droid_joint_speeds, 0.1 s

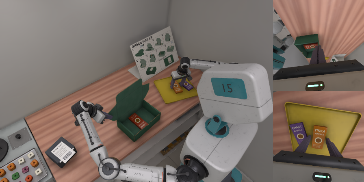R joints 89 64 -87 99 81 -87 63, 499 -379 27, 15 -8 -99, 48 88 0, 69. L joints 87 38 -63 59 108 -99 -65, 573 202 157, -3 -57 -82, 100 -3 -2, 2. Torso joints 313. Base. Camera 2 571 1108, 47 -48 -74, -72 -69 0

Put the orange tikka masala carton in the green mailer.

[0.02, -0.03, -0.03, -0.02, 0.00, -0.01, 0.10, 0.48, 0.00, 0.00, 0.00, -0.01, 0.00, 0.00, 0.00, 1.00, -0.001, 0.000, 0.000, 0.00]
